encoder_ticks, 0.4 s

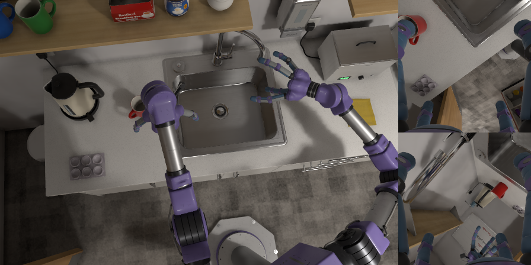R joints 9 67 102 -95 44 50, 704 -437 1169, 82 45 -34, -48 88 0, 195, tips 0 -110 179, 109 0 179, 0 109 179, -109 0 179. L joints 90 -20 28 73 -163 160, 738 10 1240, 0 0 -100, -38 -93 0, 195, tips 0 110 179, 110 0 179, 0 -110 179, -110 0 179. Camera 420 97 2381, 19 -14 -97, -56 -83 1
2154,2810,3205,970,2550,2615,195,0,-110,179,109,0,179,0,109,179,-109,0,179,3074,1825,2362,2881,196,3873,195,0,110,179,110,0,179,0,-110,179,-110,0,179

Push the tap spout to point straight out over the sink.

2216,2714,3170,863,2635,2589,195,0,-110,179,109,0,179,0,109,179,-109,0,179,3064,1854,2366,2857,266,3781,178,0,98,179,98,0,179,0,-98,179,-98,0,179
